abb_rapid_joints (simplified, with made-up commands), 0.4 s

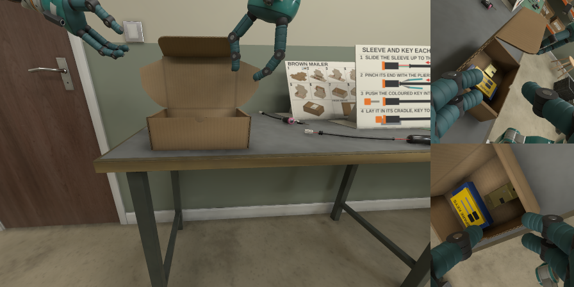R joints 106 63 -52 104 -89 87 4, 553 -103 981, 25 28 -93, -43 -83 -36, 38, tips 0 -28 146, 12 27 147, -12 27 147. L joints 99 60 -37 49 -50 93 -116, 644 200 1053, 0 -89 -45, -72 -32 62, 38, tips 0 28 145, 12 -27 147, -12 -27 146. Torso joints 379. Base. Head -4 20. Camera 187 -7 943, 94 -6 -34, -7 -100 0
T_ROB_R: MoveAbsJ [106.4,62.9,-52.1,103.6,-88.9,87.1,4.3], v10, fine, tool0;
T_ROB_R: g_MoveTo 37.8;
T_ROB_R: Set_thumb [0.0,-28.0,145.6];
T_ROB_R: Set_index [11.5,26.7,146.5];
T_ROB_R: Set_middle [-11.5,26.9,146.9];
T_ROB_L: MoveAbsJ [98.6,60.0,-37.0,49.4,-49.7,92.8,-115.7], v10, fine, tool0;
T_ROB_L: g_MoveTo 37.6;
T_ROB_L: Set_thumb [0.0,27.9,145.3];
T_ROB_L: Set_index [11.5,-26.6,146.6];
T_ROB_L: Set_middle [-11.5,-26.9,146.3];
Set_torso [379.0];
Set_base [0.0,0.0,0.0];
Set_head [-3.9,20.1];

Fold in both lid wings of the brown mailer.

T_ROB_R: MoveAbsJ [106.0,64.3,-47.5,90.1,-78.6,93.5,-44.6], v150, fine, tool0;
T_ROB_R: Set_thumb [0.0,-28.8,145.7];
T_ROB_R: Set_index [11.5,26.6,146.7];
T_ROB_R: Set_middle [-11.5,27.0,146.9];
T_ROB_L: MoveAbsJ [106.1,56.6,-41.4,42.3,-57.9,98.8,-127.8], v80, fine, tool0;
T_ROB_L: g_MoveTo 37.4;
T_ROB_L: Set_thumb [0.0,27.9,145.2];
T_ROB_L: Set_index [11.5,-26.9,146.6];
T_ROB_L: Set_middle [-11.5,-27.3,146.4];
Set_base [0.1,0.0,0.0];
